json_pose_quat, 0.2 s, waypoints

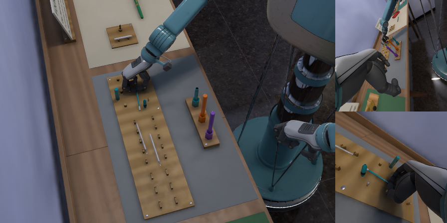R 414 -454 -2, 12 14 -98, 74 -67 0, 0, tips 18 38 106, 20 52 108, 7 44 66. L 421 99 206, 0 0 -100, 0 100 0, 29, tips 16 -17 107, 16 -77 108, 6 -44 75. Base. Camera 1018 160 1097, -45 -35 -82, -62 79 0
{"right": {"position": [0.414, -0.454, -0.002], "rotation": [0.040, -0.911, -0.402, -0.086], "gripper": 0.000, "thumb": [0.018, 0.038, 0.106], "index": [0.020, 0.052, 0.108], "middle": [0.007, 0.044, 0.066]}, "left": {"position": [0.421, 0.099, 0.206], "rotation": [0.002, 0.001, 1.000, 0.000], "gripper": 0.029, "thumb": [0.016, -0.017, 0.107], "index": [0.016, -0.077, 0.108], "middle": [0.006, -0.044, 0.075]}, "base": [0.000, 0.000, 0.000]}

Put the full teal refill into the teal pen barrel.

{"right": {"position": [0.414, -0.455, 0.020], "thumb": [0.018, 0.039, 0.105], "index": [0.020, 0.050, 0.107], "middle": [0.006, 0.045, 0.065]}, "left": {"thumb": [0.015, -0.016, 0.107], "middle": [0.006, -0.044, 0.074]}, "base": [0.000, 0.000, 0.001]}
